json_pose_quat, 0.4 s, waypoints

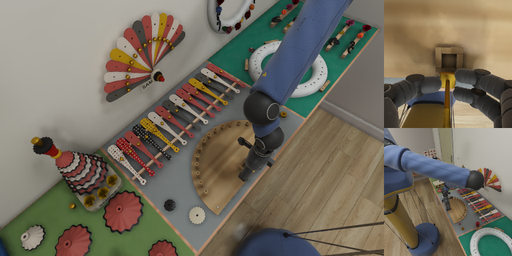R 446 -154 795, 0 0 -100, -3 -100 0, 17, tips 0 -21 159, 15 19 160, -15 19 161. Base. Camera 377 166 1590, 40 -32 -86, -72 -69 -8
{"arm": {"position": [0.446, -0.154, 0.795], "rotation": [0.002, 1.000, -0.014, 0.002], "gripper": 0.017, "thumb": [0.000, -0.021, 0.159], "index": [0.015, 0.019, 0.160], "middle": [-0.015, 0.019, 0.161]}, "base": [0.000, 0.000, 0.000]}

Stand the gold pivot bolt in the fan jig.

{"arm": {"position": [0.469, -0.155, 0.789], "rotation": [-0.003, 1.000, 0.004, 0.010], "gripper": 0.002, "thumb": [0.000, -0.017, 0.157], "index": [0.015, 0.015, 0.159], "middle": [-0.015, 0.015, 0.159]}}
